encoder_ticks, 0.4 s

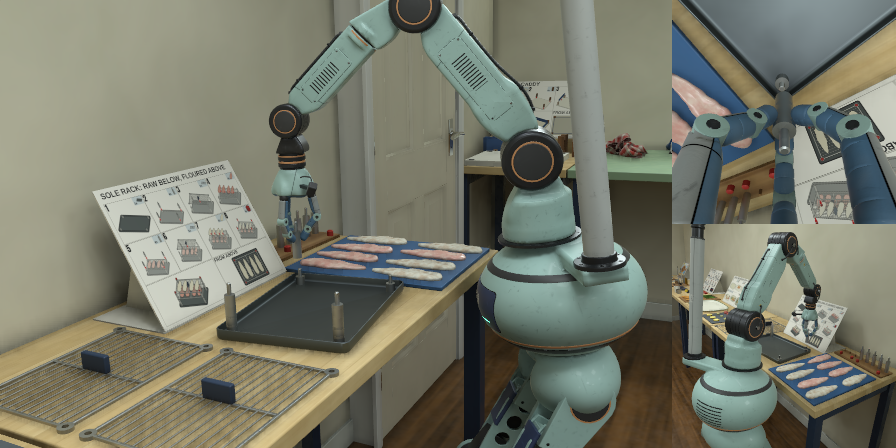R joints 11 24 104 2 45 -12, 465 -93 117, 0 0 -100, 100 -1 0, 14, tips 0 -15 146, 13 8 146, -12 7 145. Torso joints 286. Base. Camera 358 1439 495, 1 -97 -23, -100 0 -4
2176,2319,3230,2073,2565,1913,14,0,-15,146,13,8,146,-12,7,145,286,0,0,2048

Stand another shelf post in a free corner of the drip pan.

2176,2341,3245,2076,2527,1910,0,0,-1,138,-5,-3,135,5,-4,135,286,0,0,2048
